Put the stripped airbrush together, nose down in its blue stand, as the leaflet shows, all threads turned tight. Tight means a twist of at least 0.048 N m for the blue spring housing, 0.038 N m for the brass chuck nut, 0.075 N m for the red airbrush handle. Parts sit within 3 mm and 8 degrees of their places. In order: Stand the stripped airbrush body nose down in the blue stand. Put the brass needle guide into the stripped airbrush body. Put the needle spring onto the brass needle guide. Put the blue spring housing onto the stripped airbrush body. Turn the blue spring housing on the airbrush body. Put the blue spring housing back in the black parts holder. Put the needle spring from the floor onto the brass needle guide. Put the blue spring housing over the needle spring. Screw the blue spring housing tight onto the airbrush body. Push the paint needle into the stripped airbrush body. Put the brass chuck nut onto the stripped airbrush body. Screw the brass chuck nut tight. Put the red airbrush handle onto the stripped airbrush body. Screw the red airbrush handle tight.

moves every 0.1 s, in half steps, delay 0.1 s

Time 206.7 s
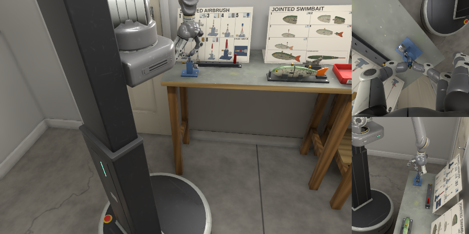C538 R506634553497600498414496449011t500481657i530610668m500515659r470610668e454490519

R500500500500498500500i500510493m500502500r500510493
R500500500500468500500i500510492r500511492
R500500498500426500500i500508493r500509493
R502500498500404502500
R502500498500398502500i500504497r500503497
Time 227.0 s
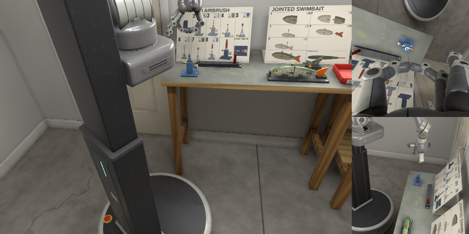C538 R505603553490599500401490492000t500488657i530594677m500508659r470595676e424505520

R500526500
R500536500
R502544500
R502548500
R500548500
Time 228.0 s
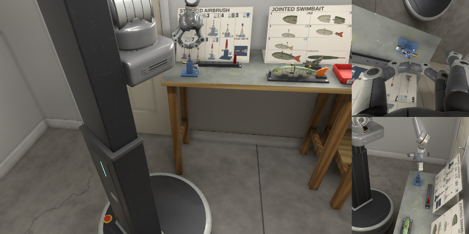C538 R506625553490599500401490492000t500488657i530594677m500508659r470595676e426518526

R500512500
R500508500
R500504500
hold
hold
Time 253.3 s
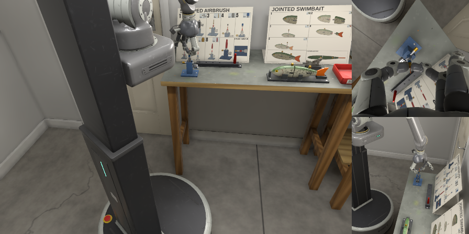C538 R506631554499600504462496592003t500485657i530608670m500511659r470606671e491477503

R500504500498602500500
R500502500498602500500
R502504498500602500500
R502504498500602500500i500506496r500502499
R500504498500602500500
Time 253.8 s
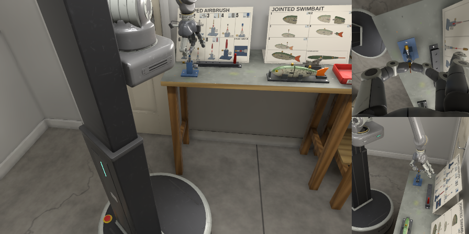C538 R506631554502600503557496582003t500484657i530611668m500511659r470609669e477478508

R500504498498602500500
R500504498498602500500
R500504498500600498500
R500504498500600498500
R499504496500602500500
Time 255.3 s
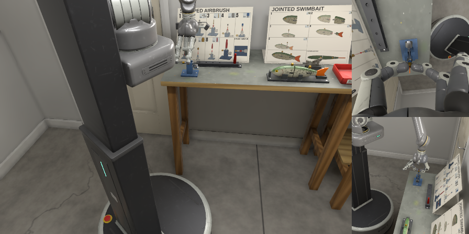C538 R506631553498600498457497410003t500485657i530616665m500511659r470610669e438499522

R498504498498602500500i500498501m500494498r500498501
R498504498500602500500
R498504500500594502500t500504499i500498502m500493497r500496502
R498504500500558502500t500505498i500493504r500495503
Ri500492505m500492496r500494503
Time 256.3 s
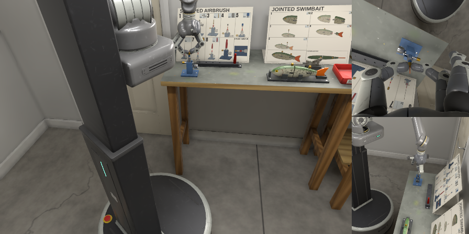C538 R506631554497600500402497483003t500485657i530603673m500511659r470599674e428511524

Rt500498500m500502500r500503499
Rt500496500m500504500
Rt500495500i500501499m500504500
hold
Rt500499500i500505496m500503500r500506496
R500500498500494500500i500511492r500514491
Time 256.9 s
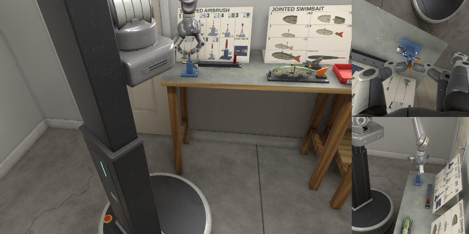C538 R505631554496600500402496482012t500480657i530607671m500515659r470602673e428511524

R500500498500456500500t500500501i500514490m500502501r500516489
R500500498500416500500i500511492r500514490
R502500500500400500500i500507494r500509493
R502500498500398500500i500504496r500505495
R500498498500398500500r500503498
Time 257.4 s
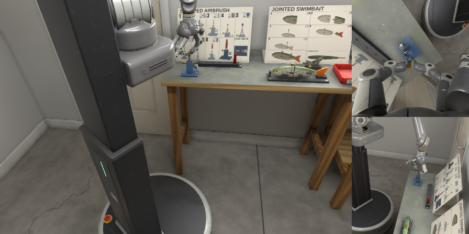C538 R505631553497600498424496435015t500480658i530621660m500518660r470622660e433505524

R502498498500398500500
R502500498500398500500i500501499
R502500500500398500500
R502498500500398500500
R502498500500398500500e532468487
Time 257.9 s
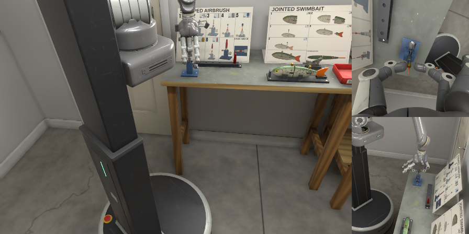C538 R506632553500600496514496401015t500480658i530624657m500518660r470624657e443495521

R500500500500400500500
R500500500500400500500
R502500500500398500500
R502498500500398500500
R500498500500398500500
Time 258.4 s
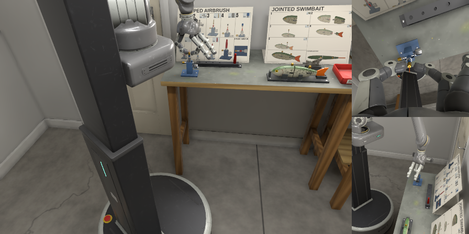C538 R506632553503600498590496457015t500480658i530624657m500518660r470624657e454486517

R500500500500398502500
R500500500500400502500
R500500502500400500500
R498500502500400500500
R498498500500398502500
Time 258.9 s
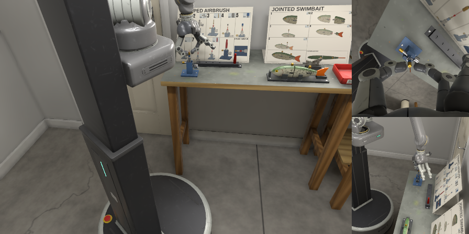C538 R506631554504600501585496552015t500480658i530624657m500518660r470624657e469480512

R500498500500398502500
R502500500500400502500
R500500500500400500500e545498485
R498500500502398500500
R498500500500398502500
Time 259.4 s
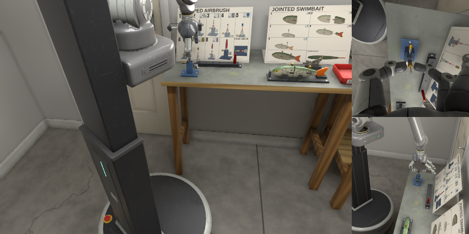C538 R506631554501600503502497600015t500480658i530624657m500518660r470624657e483477506

R500500498500400502500
R500500498500400500500
R498500498500398500500
R498500500500398500500e536508487
R500500498500400500500
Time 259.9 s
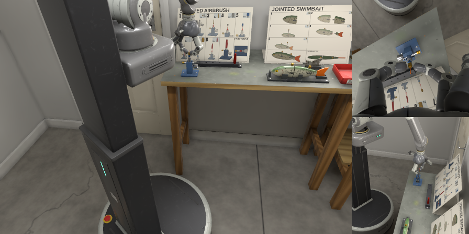C538 R505631554497600502417497556015t500480658i530624657m500518660r470624657e496478501

R500500498500400502500
R500500498500406502500t500504500m500496500
R502500500500442500500t500505500m500495500
R500500502t500505500m500495500
Rt500504500m500495500
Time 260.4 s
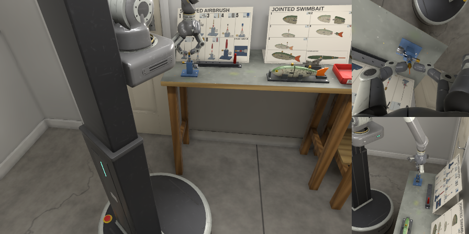C538 R506631553496600499403496475010t500482658i530624657m500515660r470624657e505481498

Rt500499500m500499500
R500500498500500500500t500504496i500498502m500490494r500497503
Rt500510493i500496504m500482488r500493506
Rt500515490i500493506m500477484r500493506
R500500500500508500500i500492506r500492506
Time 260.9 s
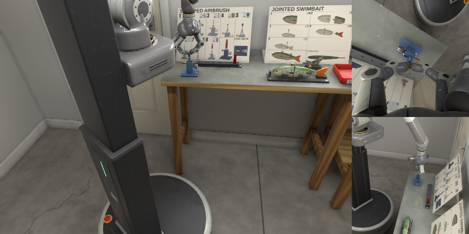C538 R505631553497600499403497475003t500484657i530623658m500511659r470622660e505481498

R500500500500544500500t500516491i500492506m500477485r500492506
R500500502500582500500i500492506r500492506
R500500502500598500500i500492505r500492505
R500502500500602500500i500492505r500492505e457490518
R500502500500602500500i500492505m500476484r500492505
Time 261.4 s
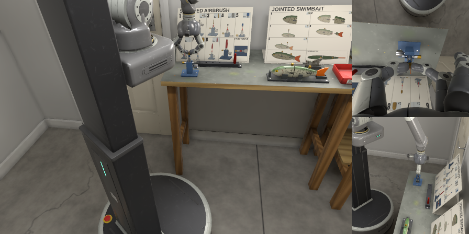C538 R505631554497600501404496527003t500485657i530611668m500511659r470609669e500479500

R500502502500602500500i500492505r500492504
R502502500500600500500i500492504
R502502500500600500500i500492504r500496502
R502502500500600500500i500494503r500495502
R502502500500602500500
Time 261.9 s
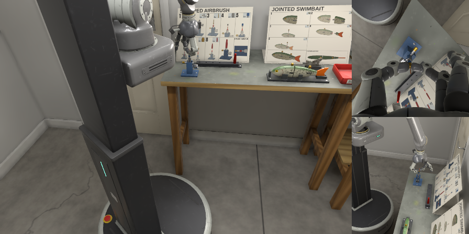C538 R506631554499600504469496595003t500485657i530599674m500511660r470599674e488477504

R502502498500602500500
R502502498498600500500
R500502498498600500500
R500502500500600500500e442512521
R500502498500600500500
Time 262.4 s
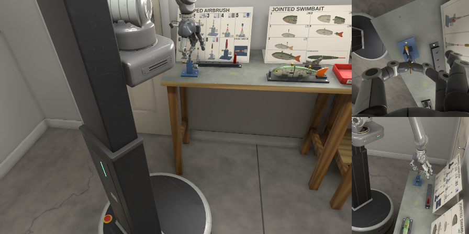C538 R506631554502600502562497578003t500485657i530595676m500511660r470595676e475478509

R500502498500600500500
R502502498500600498500
R500502498500600498500
R498502498500602500500
R500502498500602500500
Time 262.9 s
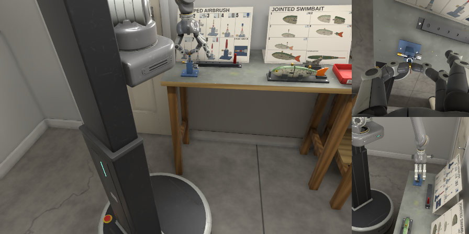C538 R506631554504600500600496492003t500485657i530595676m500511660r470595676e460483515

R500502498498600500500
R498502498498600500500
R498502500500600500500
R498502500500600500500
R498502498500600500500
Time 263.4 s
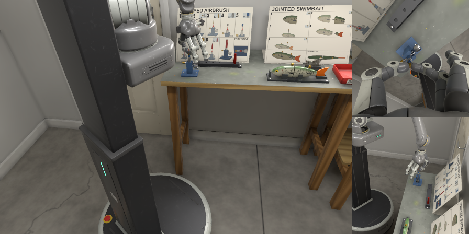C538 R506631553501600497548497412003t500485658i530595676m500511660r470595676e447491519

R498502500500598500500e457540514
R498502500500582500500
R498502500498564500500
R498504498498556500500
R500504500500554500500
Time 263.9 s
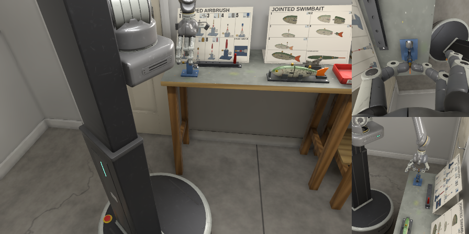C538 R506631553499600497467496406003t500485658i530595676m500511660r470595676e437500522

R498502500500554500500
R498504500500556500500
R498504500500556500500
R498504500500552500500
R498504500500532500500
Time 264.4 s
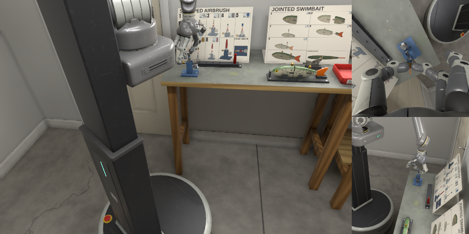C538 R506631553497600498423497436003t500485658i530595676m500511660r470595676e432506523

hold
R500504498
hold
hold
hold
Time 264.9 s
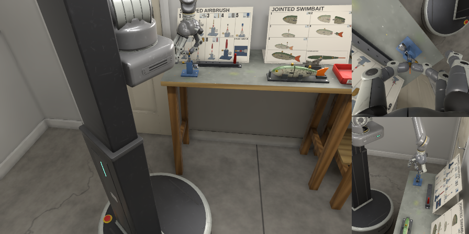C538 R505631553497600499415497448003t500485658i530595676m500511660r470595676e431507524

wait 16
Rt500513492m500479487
Rt500506497m500491495
Rt500499500m500500501
Rt500498500m500502500
Rt500497500m500504500
Rt500496500m500505500
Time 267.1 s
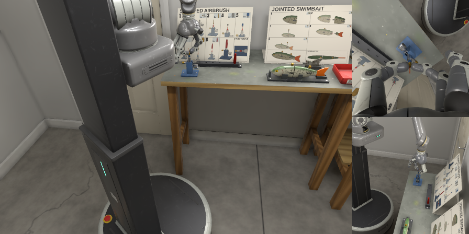C538 R505631553497600499415497448005t500484658i530595676m500512660r470595676e431507524

Rt500493500i500512494m500508500r500512494
Rt500495500i500519489m500505500r500520489
Rt500497500i500519489r500520488
Ri500516489r500516489
Ri500511491r500511491
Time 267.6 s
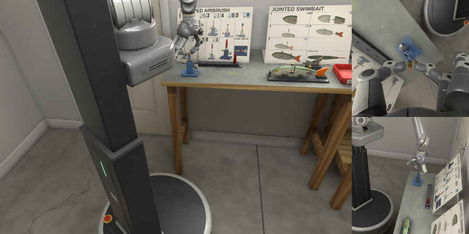C538 R505631553497600499415497447018t500478658i530615665m500519660r470614665e431507524

Rr500508494
Rt500501500i500505496r500505496
hold
hold
R500492500i500505496
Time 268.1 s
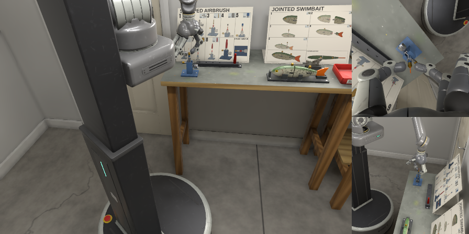C538 R505631553497600499415497447018t500478658i530621660m500519660r470625657e431507524

R500484500
R502472500i500502498
R506464501500496500500t500496500m500504500
R519460505498484502500
R539466508498470502500m500503500
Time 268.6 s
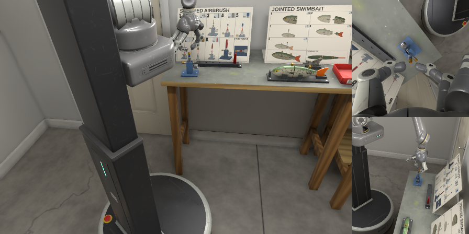C538 R506625554497600499417497445021t500477658i530625657m500521660r470625657e431503522

R565476514500452500500
R580490519500436500500
R596498523500424502500
R605504525498418502500
R606512523500418500500
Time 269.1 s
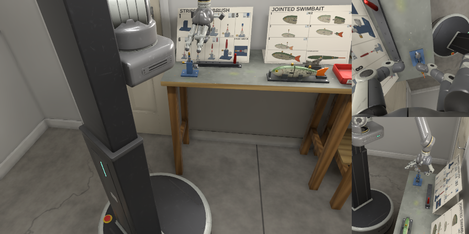C538 R527621558498600496461495408025t500475658i530625657m500523660r470625657e450499524

R598520521500422500500
R596530523500422498500
R598540523502422498500
R594544521502426500500e587548501
R584542517502434500500e577550498
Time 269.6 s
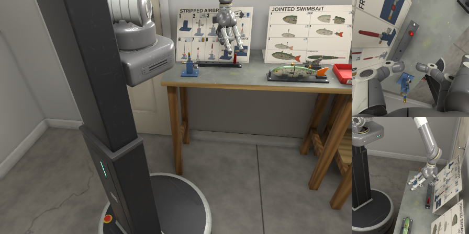C538 R555628565501600494536494407025t500475658i530625657m500523660r470625657e478507526

R565536514502448498500e561540495
R547530511502462498500e545532495
R525522508502478498500e525518496
R510516504500492498500
R500508500
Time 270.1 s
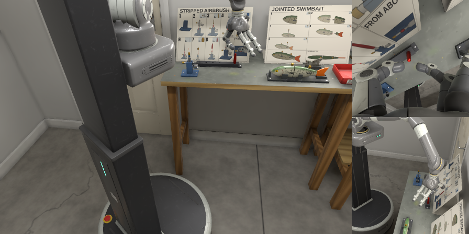C538 R569637568503600495568494427025t500475658i530625657m500523660r470625657e494518525

R498504500
hold
hold
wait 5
R500504500
R500508500
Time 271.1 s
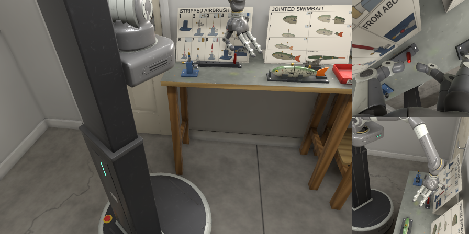C538 R569637568504600495568494427025t500475658i530625657m500523660r470625657e494518526

R500514500
R500520500
R500526500
R500532500
R500538500
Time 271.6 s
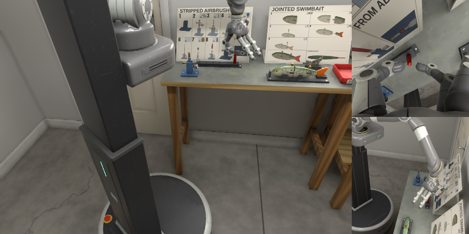C538 R569642568504600495568494427025t500475658i530625657m500523660r470625657e495522526

R500538500
R500534500
R500530498
R500522498
R500514500
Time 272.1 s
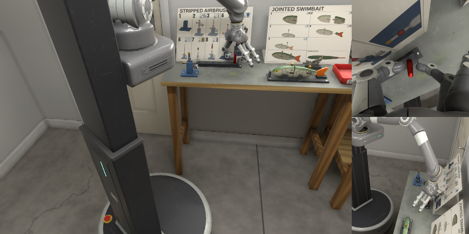C538 R569652568504600495568494427025t500475658i530625657m500523660r470625657e497528527

hold
R500502500
Rt500506500m500496500
Rm500495500
Rt500506500m500495500
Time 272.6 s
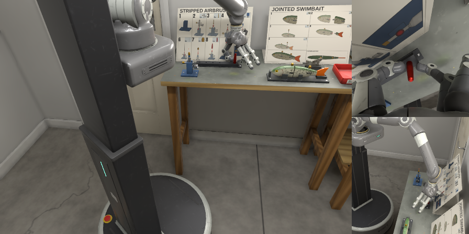C538 R569654568504600495568494427024t500475658i530625657m500522660r470625657e498530527

Rm500495500
Rt500499500m500495500
Rt500497500m500498500
Rt500501498i500498502m500496497r500499501
Rt500506497i500493506m500492495r500495504
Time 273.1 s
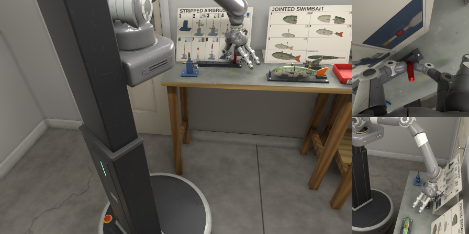C538 R569654568504600495568494427014t500479658i530625657m500516661r470625657e498530527

Rt500509495m500488493r500491507
Rt500508496i500492506r500492506
Rt500508497i500492506m500488495r500492506
Rt500508497i500492506r500492505
Ri500492505r500492505
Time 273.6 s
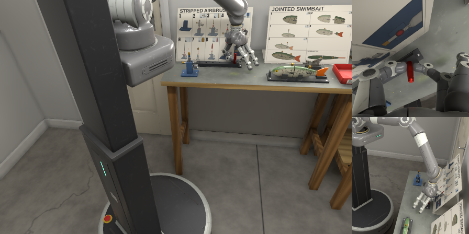C538 R569654568504600495568494427010t500481657i530615665m500514659r470615665e498530527

Ri500492505m500488494r500492505
R500496500i500492505r500492505
R500494500i500492505r500492505
R500490500i500493504r500491504
R500484500500498500500
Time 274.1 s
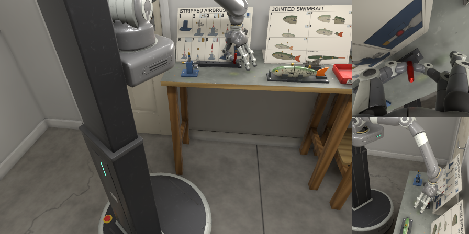C538 R569653568504600495568494427010t500481657i530603673m500514659r470602673e497529527

R498478500500496500500r500495502
R496472497500492500500
R488464496500476500500
R483458495500458500500
R473456492500438500500
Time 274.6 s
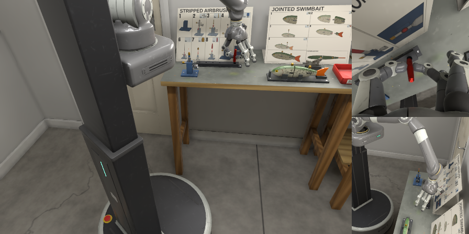C538 R568647568505600496575494434010t500481657i530599675m500514659r470595676e496522526

R467458491500424500500
R463456492500414502500
R461456490498406502500
R461454490498404500500
R459454490498404500500
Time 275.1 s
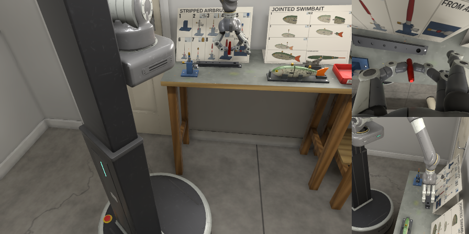C538 R559635565506600500600494503010t500481657i530599675m500514659r470595676e494502520

R461456490500406502500
R463458490500410502500
R463458490498410502500
R461456490498406502500e506454459
R461456490498404502500
